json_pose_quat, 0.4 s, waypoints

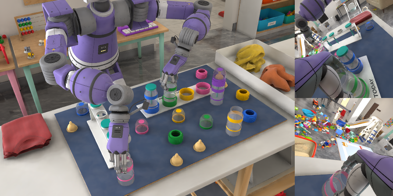R 720 -197 105, 0 0 -100, 82 -58 0, 56, tips 15 10 125, 23 81 125, 7 80 126, -10 40 66. L 417 165 116, 0 0 -100, -34 94 0, 51, tips 15 -13 124, 24 -80 125, 6 -79 125, -10 -43 56. Base. Camera 1359 -417 841, -73 36 -58, 47 88 -4
{"right": {"position": [0.720, -0.197, 0.105], "rotation": [0.001, 0.888, 0.461, 0.002], "gripper": 0.056, "thumb": [0.015, 0.010, 0.125], "index": [0.023, 0.081, 0.125], "middle": [0.007, 0.080, 0.126], "ring": [-0.010, 0.040, 0.066]}, "left": {"position": [0.417, 0.165, 0.116], "rotation": [0.001, 0.174, -0.985, 0.000], "gripper": 0.051, "thumb": [0.015, -0.013, 0.124], "index": [0.024, -0.080, 0.125], "middle": [0.006, -0.079, 0.125], "ring": [-0.010, -0.043, 0.056]}, "base": [0.000, 0.000, 0.000]}

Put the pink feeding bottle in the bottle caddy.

{"right": {"position": [0.720, -0.197, 0.100], "rotation": [0.000, 0.888, 0.461, 0.003], "gripper": 0.039, "thumb": [0.015, 0.016, 0.124], "index": [0.024, 0.076, 0.126], "middle": [0.007, 0.075, 0.124], "ring": [-0.010, 0.040, 0.065]}, "left": {"position": [0.417, 0.165, 0.102], "rotation": [0.000, 0.174, -0.985, 0.000], "gripper": 0.036, "thumb": [0.016, -0.027, 0.122], "index": [0.023, -0.073, 0.124], "middle": [0.006, -0.072, 0.124], "ring": [-0.010, -0.042, 0.056]}}
